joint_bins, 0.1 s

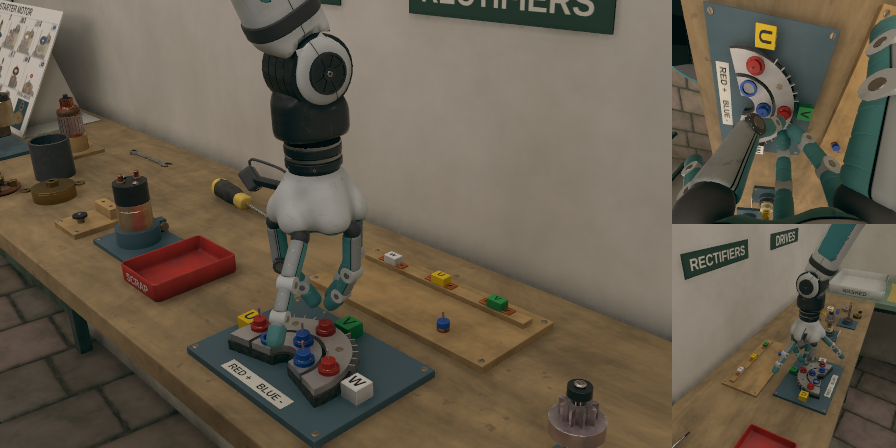R joints 2 37 118 0 24 38, 508 -17 898, 0 0 -100, 77 -64 0, 5, tips 0 -10 147, 112 -36 129, 7 8 147, -7 8 147, -112 -36 129. Torso joints 777. Camera 98 -645 1309, 52 76 -40, 81 -59 -5

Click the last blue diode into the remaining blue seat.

128 128 128 128 128 128 6 128 128 128 128 128 128 128 128 128 128 128 128 128 128 128 128
